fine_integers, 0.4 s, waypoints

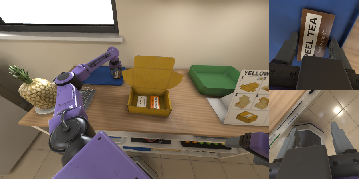R 390 -203 136, 26 0 -97, 0 -100 0, 67. L 537 579 23, 13 11 -98, 66 -75 0, 67. Base. Head 38 46. Camera 114 50 502, 55 43 -72, 62 -79 0
38992,-20281,13647,31133,66,4058,6667,53720,57889,2290,-28733,-10846,-2516,6700,0,0,0,6649,8026

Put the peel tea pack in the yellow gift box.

38990,-20328,13637,31136,65,4061,6667,53740,57876,2039,-28767,-10755,-2530,5500,-1,-3,-3,6629,8026
